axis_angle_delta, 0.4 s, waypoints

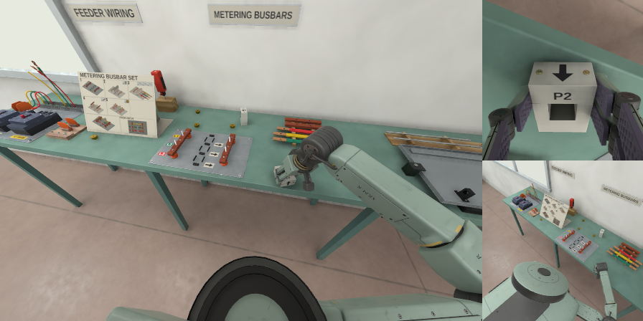R 648 -71 32, 35 14 -93, -40 92 -1, 56. Base. Head 12 45. Camera 236 17 500, 69 15 -71, 21 -98 0

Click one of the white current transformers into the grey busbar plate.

position: 0.0 -0.2 2.2; rotation: 0.02 0.01 -1.00 23.7; gripper: 4.5
base: 0.0 0.0 0.0
